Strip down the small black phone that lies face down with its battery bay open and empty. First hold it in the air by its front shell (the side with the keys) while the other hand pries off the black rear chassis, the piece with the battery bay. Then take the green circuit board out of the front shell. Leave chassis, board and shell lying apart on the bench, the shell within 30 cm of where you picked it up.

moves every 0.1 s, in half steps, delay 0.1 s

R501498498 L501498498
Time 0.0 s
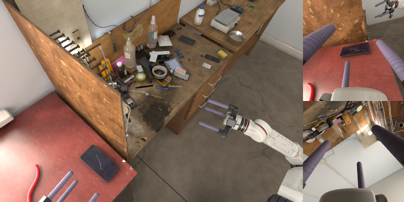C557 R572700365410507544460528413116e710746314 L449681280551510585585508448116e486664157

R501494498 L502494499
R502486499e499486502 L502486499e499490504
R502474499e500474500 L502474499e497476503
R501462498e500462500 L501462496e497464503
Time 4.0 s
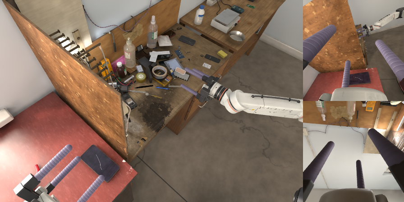C557 R547674400424509565466580450098e693666336 L463628283560499580579511440109e486619156

R434496490530482490500 L527484501504506499500
R435498486528480487500 L527484501505506497500
R437500481528480487500 L528482504505506497500
R438502477527480487496 L526482503505506497500
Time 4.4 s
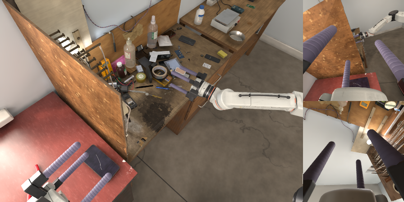C557 R532674398416503555481592466094e682657341 L468625284564496577577511437109e486619156

R438508475527478487500 L529482502505506497497
R439510473527478485500 L529486502505506497500
R443514472525478484500 L527484501505504497500
R446514469525478484497 L527484501505506497500
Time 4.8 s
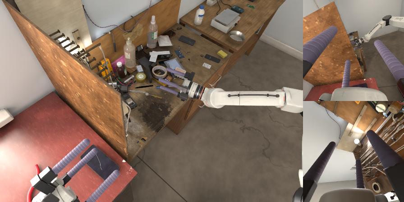C557 R518677393409503541496599484090e671654345 L474622286567492574574512434106e486619156

R448520469525480484500 L529482500505506497500
R448520469523480484500 L529484500505506495497
R453524468524478482500 L527484499505506495500
R457526469524480482497 L527486501503506497500
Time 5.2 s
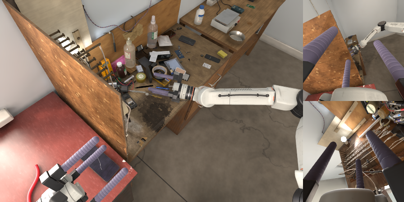C557 R506682386404509527510599503087e662654348 L480618286570487571572512431103e486619156

R458530472524480482500 L529484502503506497500
R462532473524480480500 L529484500505506495500
R465534476522482479500 L527486499505506495500e501498511
R465532476522482479500 L527484499504506495496e501496511
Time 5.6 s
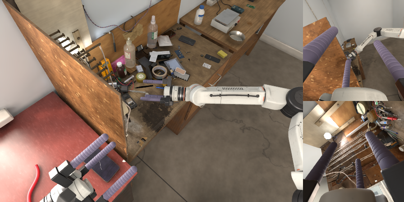C557 R497689381403520514523595523084e654657350 L486616287572482567569512429103e486620157

R469534477525482478500 L529484500504506495500
R472534480525484478500 L529486500504506495495
R475536485523484477500 L527486499504506495500
R480536490523486477500 L527484499504506495500
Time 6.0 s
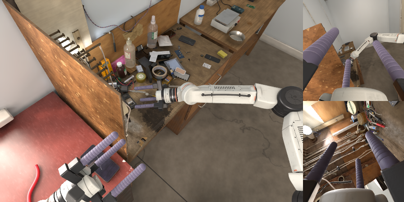C557 R490697377406534507533584543084e645657350 L492612287574478563566511426098e487619157

R483536493523486475500 L529486500504506495500
R483534493525486476500 L529484500504506495500
R486534498525488476500 L529484500504504495500
R489534503523488475500 L529486500502506494497
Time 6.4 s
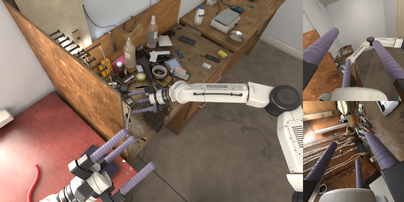C557 R485706376413549504541567561084e636655350 L498610288576473559563510423098e486619158

R492528506523488475500 L530486498502506492500
R495528509526490474500 L529488500502506492500
R497524512526492474500 L527488499502506492500
R498522514524492473500 L527486499502506492500
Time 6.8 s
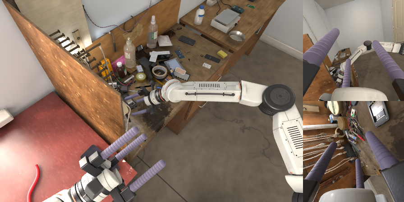C557 R483713378424564508546546576084e626650348 L504607288577468556561508421095e486619159

R500520521526494474500 L527488499502506492500
R502516523526494474500 L529488500502506492500
R506510524526494474500 L527488499500506494500
R508506525526496474500 L525490501500506494500
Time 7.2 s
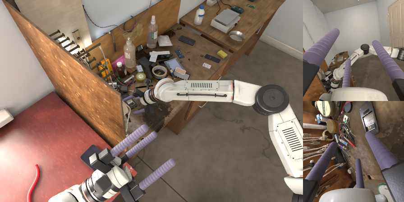C557 R483718383437576517548521585084e616645344 L509605288577463552557505418095e486620160

R509504527524496473500e452492478 L525490501500506492500
R510500530524498473500e454496479 L523492500500504492500
R512494532526498474500e454492477 L518494501500504494500
R514488531526500474500e453490475 L517494498499504496500
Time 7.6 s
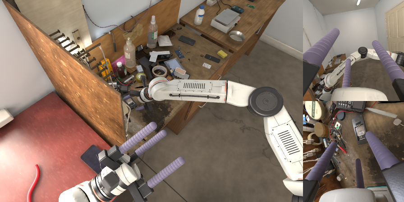C557 R485719389452582530547495588084e608642340 L514603289577459549554502416095e485620161

R515486529523500475500 L515494498499504496500
R512486524520500479500 L511494499
R508490515512500487500 L506496500501500498500
hold
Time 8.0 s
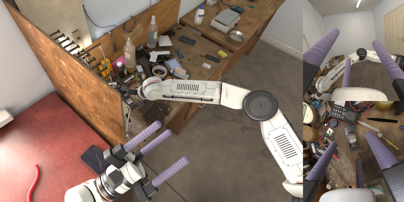C557 R487716395466584543544473586084e600639335 L516602289577457547553500415095e485620162

hold
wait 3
R503496497 L503498497
L505496497
hold
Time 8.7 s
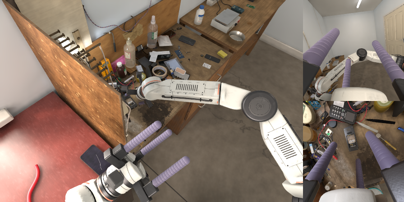C557 R488716396467584544544473586084e599639334 L516602289577457548553500415095e485620162

hold
L502500499
R500502500502500501497
R488520505
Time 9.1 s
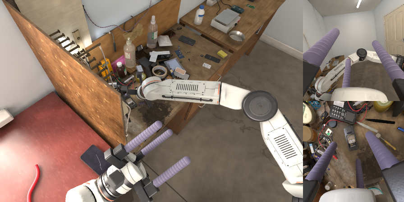C557 R488716396467584544544472586084e599639334 L517602289577457548553500415095e485620161

R476544512500500500494
R468560518
R466564520
R473554515
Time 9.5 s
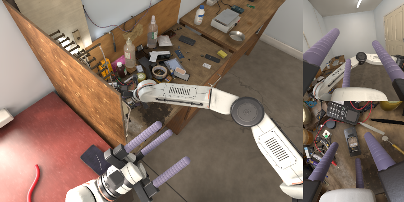C557 R482727399467584544544472586078e592646333 L517602289577457548553500415095e485620161

R484542512
R493530511
R496524507
R499512504
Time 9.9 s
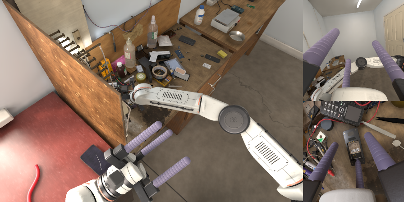C557 R478736402467584544544472585078e585657331 L517602289577457548553500415095e485620161

hold
hold
R502498499
R502498499500500500472
R503500497e500516500
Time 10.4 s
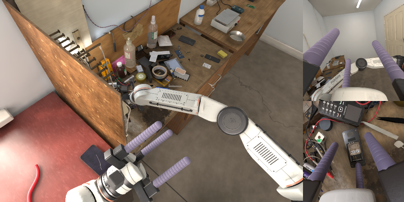C557 R478737402467583544544472586078e584659330 L517602289577457548553500415095e485620161

R504500495
R505500495
R506500493
hold
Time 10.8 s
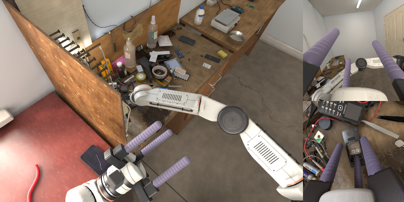C557 R478738402467584544544472585053e585659331 L517602289577457548553500415095e485620161

R507500496
R529500493
R555500490
R570500488
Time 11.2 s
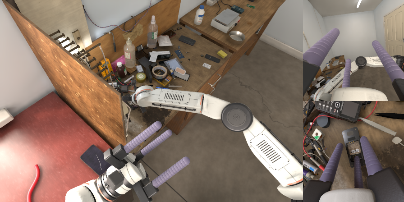C557 R482738400467583544544472585053e588656333 L516602289577457548553500415095e485620161

R575500485
R575500485500500500500e561462521
R575500485e559468518
R575500485e556472515 Le502496509
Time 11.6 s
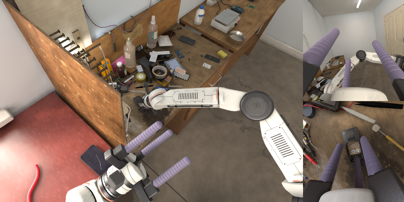C557 R497738398466583545544472585053e602644338 L517602289577457548553500415095e485620161

R574502487
R570502488
R564502486
R542502491
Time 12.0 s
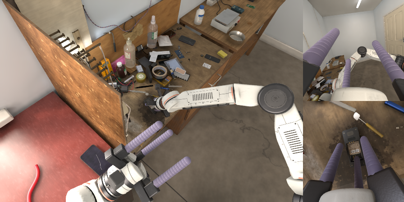C557 R513738395466583545544472585053e615636340 L517602289577457547553500415095e486619162

hold
hold
hold
R500498500498502499518
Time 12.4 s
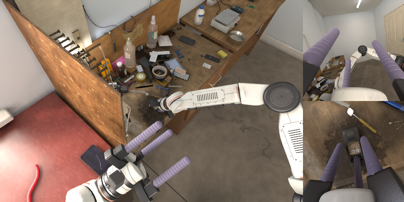C557 R516738394466583544544472585053e619634340 L517602289577457548553500415095e486619162

R501496502495504496524
R503494503487512494500
R504492501479520492530
R504494501476524489500
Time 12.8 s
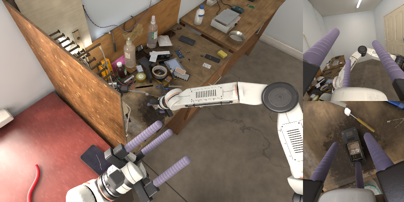C557 R517737394472587540549477584084e618635340 L517602289577457548553500415095e486619162

R504496501474524489504
R504500499476522489500
R504500499475522491500
R506500500475522491500
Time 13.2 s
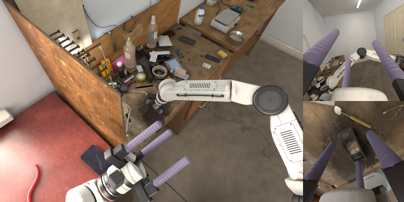C557 R517737395485595526562488578088e612639340 L517602289577457548553500415095e486619162

R506500500476522489500
R504502499476524489500
R503504497476522489500
R505508497480518490500
